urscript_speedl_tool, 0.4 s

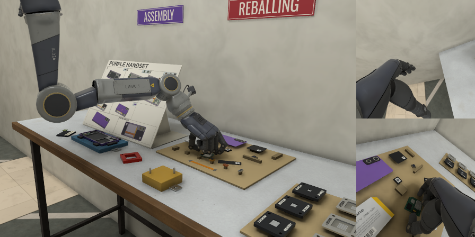R 93 325 817, 8 98 16, 87 0 -49, 27, tips 16 17 107, 16 76 107, 6 43 74, -10 40 66, -21 39 59. L -609 -111 1266, 0 100 0, -40 0 -92, 96, tips 15 12 123, 21 -106 124, 4 -106 125, -13 -107 122, -28 -104 102. Base. Camera 335, 0 25 97, 100 -1 0

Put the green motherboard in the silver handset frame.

speedl(in_tool([-0.003, 0.001, 0.017, 0.00, 0.00, 0.00]), a=5) # right
rq_move(181) # right
set_thumb([0.000, 0.000, 0.000]) # right
set_index([0.000, 0.000, 0.000]) # right
set_middle([0.000, 0.000, 0.000]) # right
set_ring([0.000, 0.000, 0.000]) # right
set_little([0.000, 0.000, 0.000]) # right
speedl(in_tool([0.000, 0.000, 0.000, 0.00, 0.00, 0.00]), a=5) # left
rq_move(0) # left
set_thumb([0.000, 0.000, 0.000]) # left
set_index([0.000, 0.000, 0.000]) # left
set_middle([0.000, 0.000, 0.000]) # left
set_ring([0.000, 0.000, 0.000]) # left
set_little([0.000, 0.000, 0.000]) # left
set_base([0.000, 0.000, 0.000])
